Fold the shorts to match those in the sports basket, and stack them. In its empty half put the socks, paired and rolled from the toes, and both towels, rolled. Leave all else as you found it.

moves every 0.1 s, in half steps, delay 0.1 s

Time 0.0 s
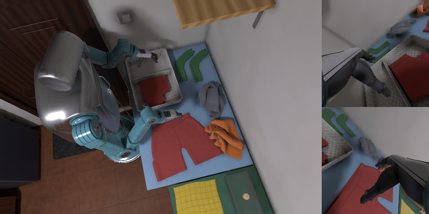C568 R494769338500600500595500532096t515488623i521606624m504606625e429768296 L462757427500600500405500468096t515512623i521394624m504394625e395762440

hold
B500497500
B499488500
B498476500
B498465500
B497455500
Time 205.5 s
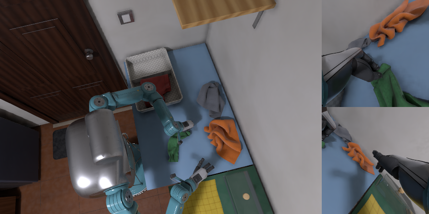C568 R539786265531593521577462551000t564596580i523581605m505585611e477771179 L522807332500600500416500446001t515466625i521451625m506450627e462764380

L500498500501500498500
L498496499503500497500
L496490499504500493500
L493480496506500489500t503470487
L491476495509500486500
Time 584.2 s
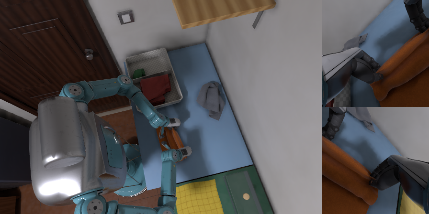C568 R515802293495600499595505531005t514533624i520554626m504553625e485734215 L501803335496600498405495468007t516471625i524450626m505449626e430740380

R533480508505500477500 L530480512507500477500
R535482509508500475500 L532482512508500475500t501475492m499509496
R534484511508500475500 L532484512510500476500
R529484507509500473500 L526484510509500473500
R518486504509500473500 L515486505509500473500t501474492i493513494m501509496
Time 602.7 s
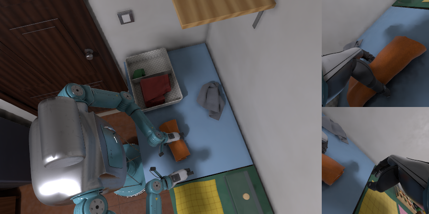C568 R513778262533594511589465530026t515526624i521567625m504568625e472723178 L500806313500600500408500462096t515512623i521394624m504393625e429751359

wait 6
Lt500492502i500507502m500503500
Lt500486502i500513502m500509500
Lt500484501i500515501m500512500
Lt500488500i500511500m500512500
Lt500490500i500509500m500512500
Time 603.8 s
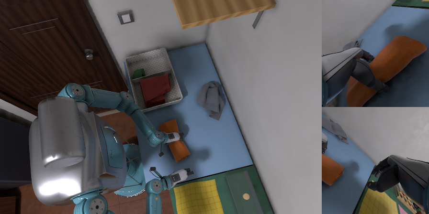C568 R513778262533594511589465530026t515526624i521567625m504568625e472723178 L500807313500600500408500462081t515500625i521406626m504401625e429751359

Lt500489500i500511500m500512500
Lt500487500i500511500m500512500
Lt500489500i500510500m500512500
Lt500490500i500512500m500512500
Lt500492500i500506500m500512500
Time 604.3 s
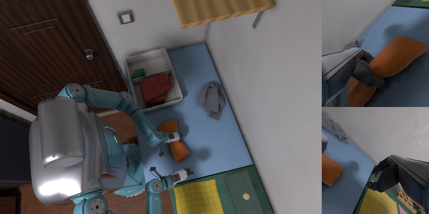C568 R513778262533594511589465530026t515526624i521567625m504568625e472723178 L500807313500600500408500462049t515484625i521421626m504419625e429751359

Lt500497500i500506500m500505500
Lt500496500m500505500
Lt500496499i500505499m500502499
Lt501487497i500510498m500505498
Lt501482496i500513497m500507498
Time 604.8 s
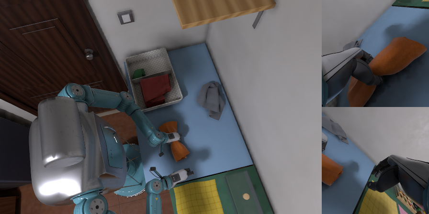C568 R513778262533594511589465530026t515526624i521567625m504568625e472723178 L500807313500600500408500462035t515479625i521430626m505428626e429751359

Lt501486497i500509498m500506499
Lt501491498i500506499
Lt500494499i500504499m500503499
Lt500496499i500503499m500503499
Lt500497500i500503500
Lt500498500i500502500m500502500
Lt500498500i500502500
hold
hold
Lt500497500i500501500
hold
hold
Lt500497499
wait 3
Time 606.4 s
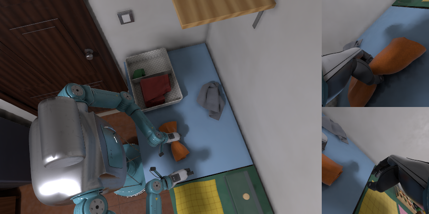C568 R513778262533594511589465530026t515526624i521567625m504568625e472723178 L500807313500600500408500462029t515477625i521433626m505431626e429751359

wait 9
Lt500491499i499506499m500505499
Lt501483496i499511497m500507498
Lt502474493i499516495m500510497
Lt502473491i499517494m500510497
hold
Lm500509496
Lt503477492i500517494m500509497
Lm500510497
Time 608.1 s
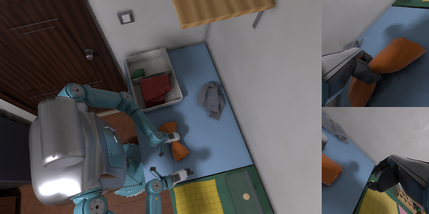C568 R513778262533594511589465530026t515526624i521567625m504568625e472723178 L500807313500600500408500462018t514469624i521437625m504435625e429751359

hold
Lt503476491i500518494
Lm500510496
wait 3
L500492500
L500482500
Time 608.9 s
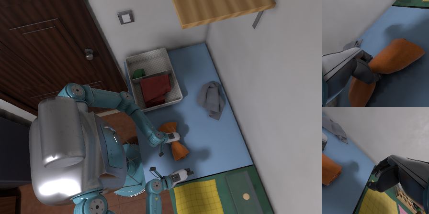C568 R513778262533594511589465530026t515526624i521567625m504568625e472723178 L500806313500600500408500462016t514469623i522438625m504436625e429751359

L499468502
L499460502
L501456503e510488514
L499456502e513486513
L499456504
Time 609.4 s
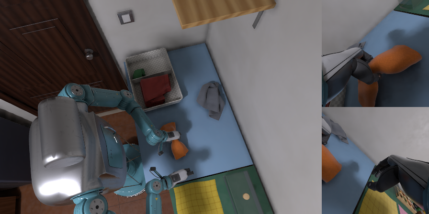C568 R513778262533594511589465530026t515526624i521567625m504568625e472723178 L500797314500600500408500462016t514469623i522438625m504436625e430750361

L499456502
L499456502
L499456502
L499464502
L500476500
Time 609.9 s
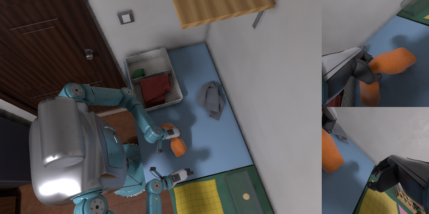C568 R513778262533594511589465530026t515526624i521567625m504568625e472723178 L499785314500600500408500462016t514469623i522438625m504436625e433747364

L500486500
hold
hold
hold
hold
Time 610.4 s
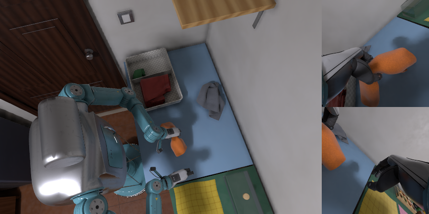C568 R513778262533594511589465530026t515526624i521567625m504568625e472723178 L499783314500600500408500462016t514469623i522438625m504436625e434746364

hold
hold
hold
hold
hold
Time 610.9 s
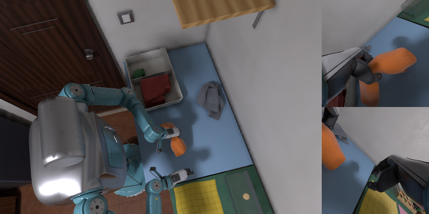C568 R513778262533594511589465530026t515526624i521567625m504568625e472723178 L499783314500600500408500462016t514469623i522438625m504436625e434746363

hold
L500500500498500499500
hold
hold
hold
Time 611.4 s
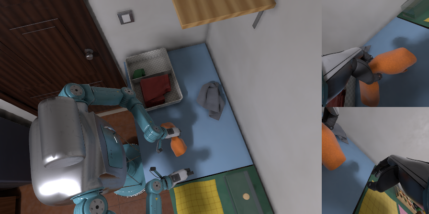C568 R513778262533594511589465530026t515526624i521567625m504568625e472723178 L500783314500600500408500462016t514469623i522438625m504436625e433746364

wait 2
L499498502
L498486512499498502500
L496470524499494502500
L492452537500488500500
L490438549500486500500e505480531
L489436555500486500500e505478535
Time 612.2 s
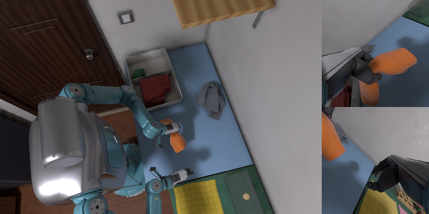C568 R513778262533594511589465530026t515526624i521567625m504568625e472723178 L498776320500600499410500456016t513469623i522439625m504436625e433745366

L488442557502486501500e502480532
L486454556502484501500e495486530
L485466558499484502500e490490530
R500500500 L483478560499480502500t505476492e484494531
L482486562499478502500e483496528
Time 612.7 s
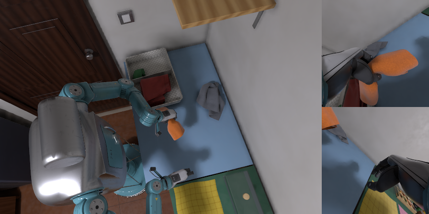C568 R513778262533594511589465530026t515526624i521567625m504568625e472722178 L494764335500600499417499445016t512468623i522439625m504436625e432741375

L482490562499476502500e481498527
L482492563499476502500i498517494m500510496e482488536
L484492564499476502500e486468550
L483492566499476502500t508475491e486458556
L481492565497476501500m500511496e483462553
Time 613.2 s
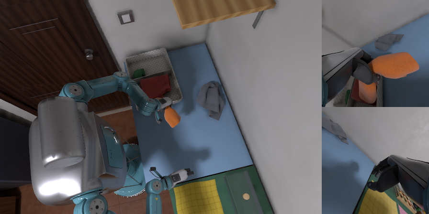C568 R513778262533594511589465530026t515526624i521567625m504568625e472722178 L489761354499600498432498427015t508469623i521441625m504436625e426735388

L479492565497476501500e476468547
L481494567499476502500e475474540
L481494567499476502500e472478535
L481496567499476504500e470478534
L480494569499476504500e469466538
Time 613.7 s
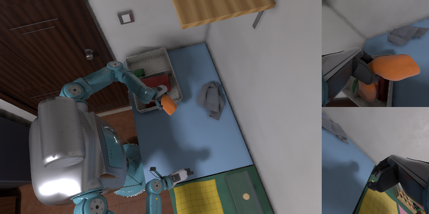C568 R513778262533594511589465530026t515526624i521567625m504568625e472722178 L484759371499600496449496414015t506468623i521441625m504436625e419728399

L480496569499476502500i499515494e468456542
L478496569497474501500e467462538
L477498570497474501500e463476530
L477498570499476502500e463484524
L477498570499476502500t513475492
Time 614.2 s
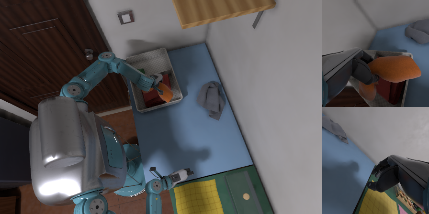C568 R513778262533594511589465530026t515526624i521567625m504568625e472722178 L478758389499600494469494405014t504468623i520442625m504436625e410720408

L477498570499476502500
L477500570497478501500
L477500570497480501500i500514494m500511496
L477502572497480501500t514475492
L477504572498480499500
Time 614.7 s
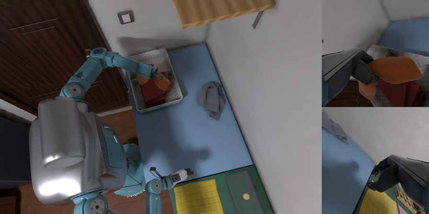C568 R513778262533594511589465530026t515526624i521567625m504568625e472722178 L471759408499600491488491401013t503468622i522443624m505436625e400716412

L476504574498482499500
L474504574498482499500
L474506574498482499500e472478510
L474508574497482501500
L474508576497482501500
